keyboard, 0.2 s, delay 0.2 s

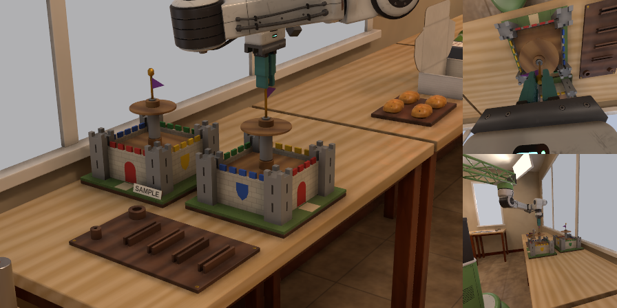R 67 469 1698, 0 100 0, -60 0 -80, 15. Base. Camera 771, -1 35 93, 100 2 0

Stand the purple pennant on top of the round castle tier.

> f6 x6
